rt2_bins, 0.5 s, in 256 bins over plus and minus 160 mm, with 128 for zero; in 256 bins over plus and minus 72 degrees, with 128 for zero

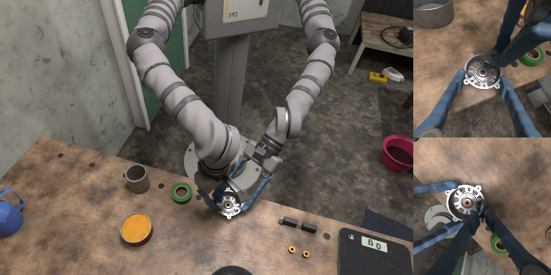R 691 -316 42, 0 0 -100, 48 -88 0, 11. L 692 -253 23, 32 -65 -69, -90 -44 0, 67. Camera 1021 -443 727, -61 19 -77, 30 95 0

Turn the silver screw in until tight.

0 128 128 128 128 128 110 255 128 128 128 128 128 128 136
